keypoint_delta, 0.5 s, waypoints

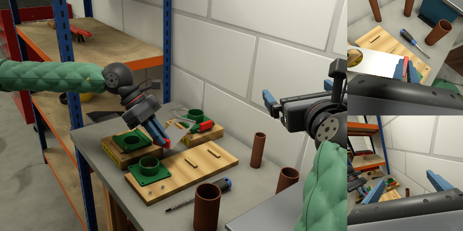R 249 252 571, 1 7 100, 98 -20 0, 110. L -23 479 740, 60 74 -31, -44 -2 -90, 11. Base. Camera 599, 1 48 88, 100 -2 0

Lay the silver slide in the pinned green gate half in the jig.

R500500500 L454502491524508604490507588 B500500500
